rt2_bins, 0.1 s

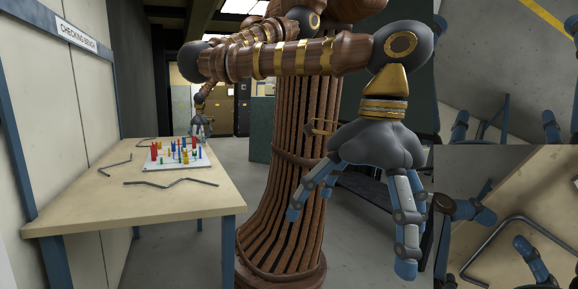R 373 -437 21, 0 0 -100, 100 4 0, 38, tips 0 -29 163, 146 0 157, 0 29 163, -146 0 157. L 236 720 122, 9 1 -100, -24 -97 -3, 195, tips 0 110 179, 110 0 179, 0 -110 179, -110 0 179. Base. Camera 543 999 344, -19 -95 -24, -98 20 0

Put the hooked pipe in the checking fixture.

0 127 128 126 128 129 126 205 128 128 128 128 128 128 128 128 128 128 128 128 128 128 128 128 128 128 0 128 128 128 128 128 128 128 128 128 128 128 128 128 128 128
